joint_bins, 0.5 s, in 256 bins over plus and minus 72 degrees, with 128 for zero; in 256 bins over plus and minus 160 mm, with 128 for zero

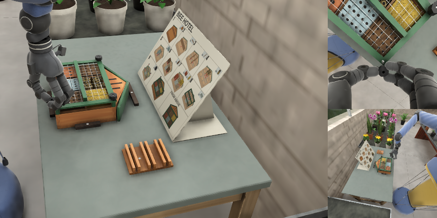R joints 88 84 -120 131 -65 -23 -169, 417 -504 105, 3 -4 -100, 51 -86 5, 10, tips 0 -18 158, 15 15 160, -15 14 160. Torso joints 908. Base. Camera 282 -1409 754, 40 70 -60, 89 -45 7

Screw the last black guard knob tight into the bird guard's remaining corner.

127 126 128 126 129 129 128 0 128 127 129 128 128 128 128 128 128 128 128 128 128
